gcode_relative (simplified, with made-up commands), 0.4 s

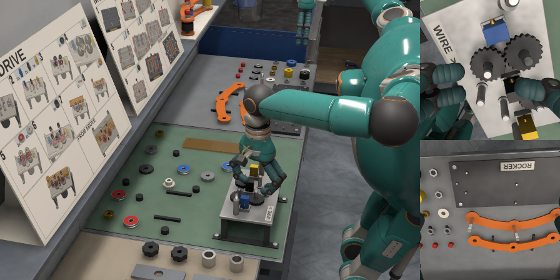R 321 -295 253, 0 0 -100, -1 100 0, 126, tips 0 -75 146, 12 74 147, -12 74 147. L 361 421 122, 0 0 -100, 92 -39 0, 42, tips 0 30 129, 12 -29 130, -12 -29 130. Base. Camera 216 1522 919, 20 -83 -52, -97 -23 0

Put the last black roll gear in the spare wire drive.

T2 G91 G1 X24.9 Y-14.6 Z26.3 A2.4 B-2.5 C-4.5 S72.0
T2 M100 (thumb) 0.0 14.4 15.6
T2 M100 (index) 0.0 -12.2 14.8
T2 M100 (middle) 0.0 -13.0 14.8
